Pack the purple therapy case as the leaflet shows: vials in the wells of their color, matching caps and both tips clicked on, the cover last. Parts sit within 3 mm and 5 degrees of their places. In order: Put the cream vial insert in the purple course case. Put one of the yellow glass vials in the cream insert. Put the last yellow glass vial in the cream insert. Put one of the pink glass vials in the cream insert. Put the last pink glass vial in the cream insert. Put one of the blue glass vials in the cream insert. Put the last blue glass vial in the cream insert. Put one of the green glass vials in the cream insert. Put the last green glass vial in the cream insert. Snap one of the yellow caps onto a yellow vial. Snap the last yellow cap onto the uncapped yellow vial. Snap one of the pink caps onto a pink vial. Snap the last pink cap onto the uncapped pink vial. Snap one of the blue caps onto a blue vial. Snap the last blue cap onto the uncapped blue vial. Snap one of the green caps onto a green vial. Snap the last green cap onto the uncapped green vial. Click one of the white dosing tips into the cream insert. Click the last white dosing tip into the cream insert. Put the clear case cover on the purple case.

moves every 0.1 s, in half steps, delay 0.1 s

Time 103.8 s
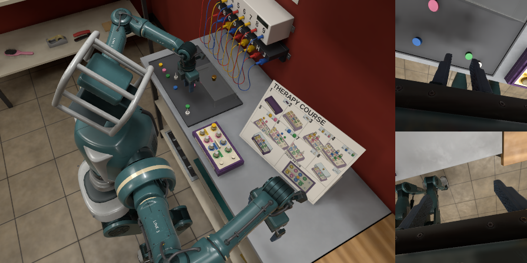C556 R548723320501600500545499411110e488674275 L489757487501600500553499415033e422691517

L440504596502496502500e414528505
L440504596502496502500
L440506596500496500500
L440508596500494500500
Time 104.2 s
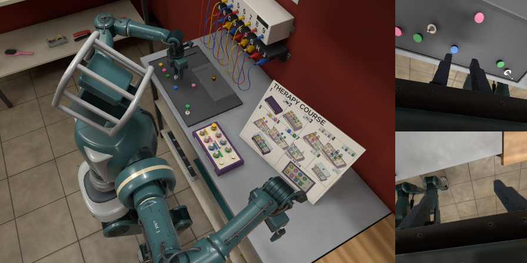C556 R548723320501600500545499411110e488674275 L476757508501600500555500417033e403698519

L442510594
L442512594502496502500
L442516596502496502500
L443518592500494500500
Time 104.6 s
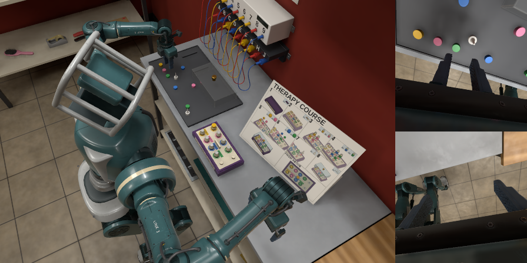C556 R548723320501600500545499411110e488674275 L464760528501600500558499419033e389705517

L449518581
L458518567502496500500
L471516548502496500500
L480514533
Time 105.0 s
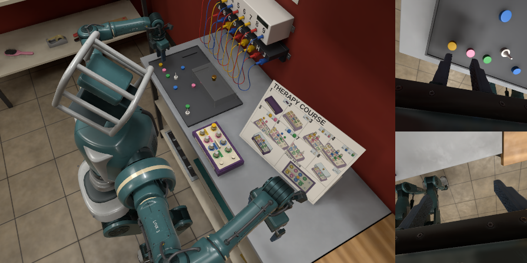C556 R548723320501600500545499411110e488674275 L454763544502600500561499420033e383708515

L491508517
hold
L500500500
hold
L500502500
L500516500
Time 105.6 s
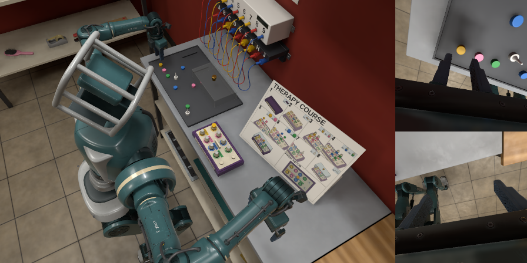C556 R548723320501600500545499411110e488674275 L452765547502600500561499421033e383709514

L500532500
L500546500
L500552498
L500546498
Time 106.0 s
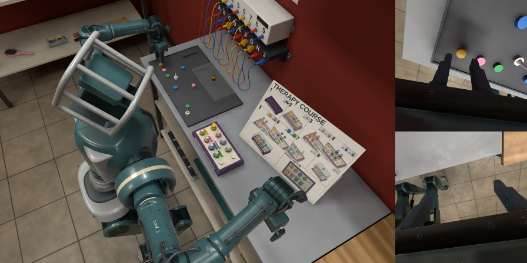C556 R548723320501600500545499411110e488674275 L452771547502600500561499421033e383709515

L500532500500498500480
L500518500
L500510500
hold
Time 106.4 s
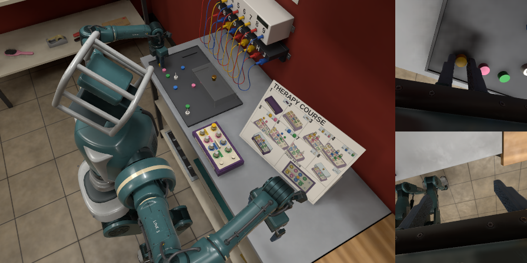C556 R548723320501600500545499411110e488674275 L452778547501600500562499421020e384709515

hold
L502490498500502500490
L505474492500502500490
L513456475500504500491
